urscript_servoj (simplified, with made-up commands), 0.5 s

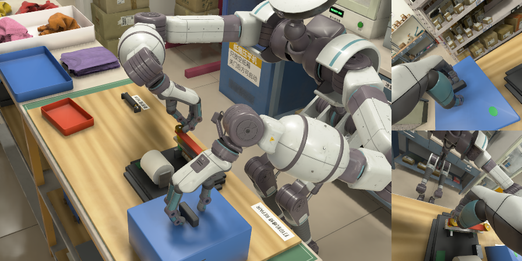R joints 131 18 -82 81 132 -101 -89, 665 75 988, 0 2 -100, -94 33 1, 0, tips 39 67 144, 28 71 154, 6 64 151. L joints 116 60 -59 94 68 -80 29, 844 405 1001, 1 0 -100, -100 2 -1, 44, tips 21 -26 153, 29 -90 154, 6 -90 154. Torso joints 276. Base. Camera 1303 1101 1815, -46 -68 -57, -84 54 3
right: servoj([2.2923, 0.3092, -1.4311, 1.4223, 2.2984, -1.7670, -1.5601])
right: rq_move(255)
right: set_thumb([0.039, 0.067, 0.144])
right: set_index([0.028, 0.071, 0.154])
right: set_middle([0.006, 0.064, 0.151])
left: servoj([2.0269, 1.0543, -1.0282, 1.6447, 1.1851, -1.3886, 0.4988])
left: rq_move(161)
left: set_thumb([0.021, -0.026, 0.153])
left: set_index([0.029, -0.090, 0.154])
left: set_middle([0.006, -0.090, 0.154])
set_torso([0.276])
set_base([0.000, 0.000, 0.0000])

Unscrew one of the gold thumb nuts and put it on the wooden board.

right: servoj([2.3801, 0.2129, -1.5682, 1.3316, 2.3279, -1.9543, -1.9663])
right: set_thumb([0.029, 0.086, 0.134])
right: set_index([0.029, 0.038, 0.139])
right: set_middle([0.007, 0.054, 0.147])
left: servoj([2.0262, 1.0497, -1.0297, 1.6382, 1.1840, -1.3874, 0.4969])
left: set_index([0.029, -0.091, 0.154])
left: set_middle([0.006, -0.091, 0.154])
